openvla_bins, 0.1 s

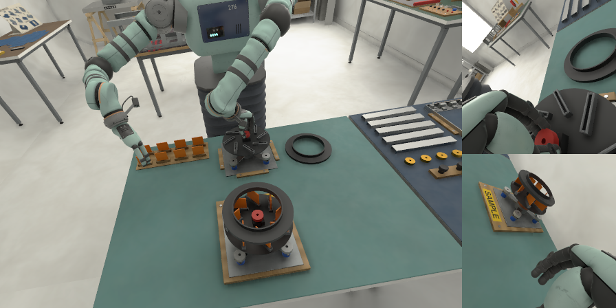R -269 11 731, 10 73 67, 60 50 -63, 42, tips 13 12 104, 20 66 105, 6 67 105. L 55 -76 864, 10 73 67, -60 59 -55, 19, tips 15 -23 104, 20 -53 104, 6 -56 106. Base. Camera 644, -10 -73 -67

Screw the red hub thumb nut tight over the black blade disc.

128 128 128 128 128 128 131 128 128 128 128 128 128 128 128 128 129 128 128 131 151 149 12 128 128 128 128 128 128 128 128 128 128 128 128
